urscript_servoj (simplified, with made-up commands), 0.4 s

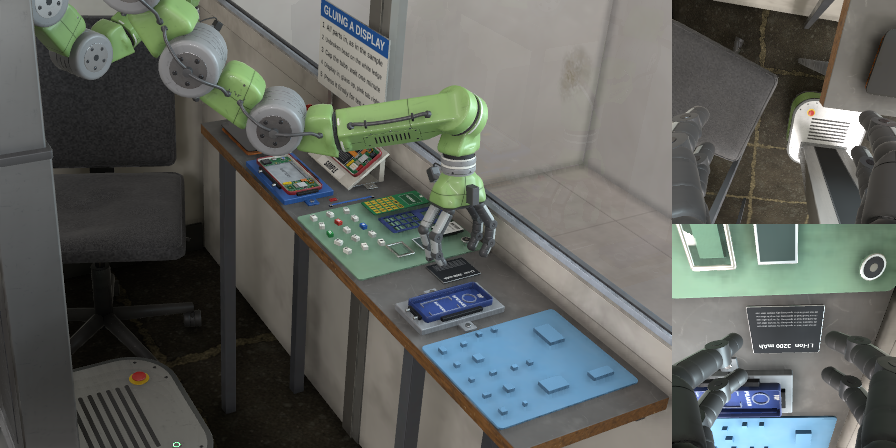R joints 31 32 10 61 129 122 105, 540 -516 46, 0 -17 -99, 100 1 0, 71, tips 19 -43 147, 18 44 147, -18 44 146, -18 -44 147. L joints 23 -36 61 91 68 -157 141, 352 313 79, 0 0 -100, 12 -99 0, 126, tips 18 74 147, 18 -74 147, -18 -74 147, -18 74 147. Torso joints 735. Base. Camera -405 -1746 961, 43 76 -49, 88 -47 5
right: servoj([0.5412, 0.5600, 0.1824, 1.0656, 2.2596, 2.1297, 1.8317])
right: rq_move(111)
right: set_thumb([0.019, -0.043, 0.147])
right: set_index([0.018, 0.044, 0.147])
right: set_middle([-0.018, 0.044, 0.146])
right: set_ring([-0.018, -0.044, 0.147])
left: servoj([0.4087, -0.6339, 1.0696, 1.5925, 1.1853, -2.7376, 2.4625])
left: rq_move(0)
left: set_thumb([0.018, 0.074, 0.147])
left: set_index([0.018, -0.074, 0.147])
left: set_middle([-0.018, -0.074, 0.147])
left: set_ring([-0.018, 0.074, 0.147])
set_torso([0.735])
set_base([0.000, 0.000, 0.0000])

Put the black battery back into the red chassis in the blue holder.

right: servoj([0.5527, 0.5900, 0.1660, 0.9961, 2.3158, 2.0318, 1.8831])
right: rq_move(110)
right: set_thumb([0.019, -0.044, 0.147])
set_base([0.000, 0.000, 0.0003])
